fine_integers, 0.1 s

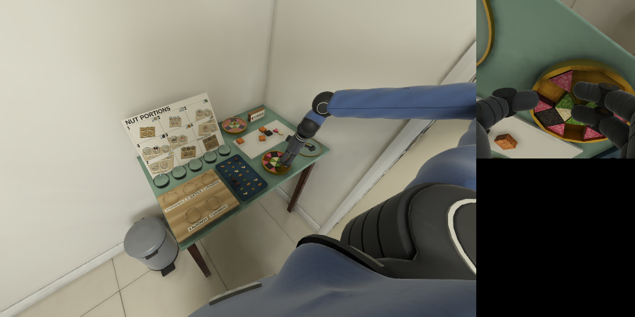R 583 -570 835, 27 3 -96, -58 81 -13, 39, tips 0 -31 159, 15 29 160, -15 30 161. Base. Camera 123 -47 1543, 59 -32 -74, -47 -88 0
58303,-56996,83497,-8980,27272,-763,3858,0,-3131,15887,1517,2949,16038,-1517,3006,16072,0,0,0

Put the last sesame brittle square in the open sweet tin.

58485,-57096,83116,-8979,27274,-763,3893,0,-3150,15890,1517,2997,16029,-1517,3014,16063,1,0,0
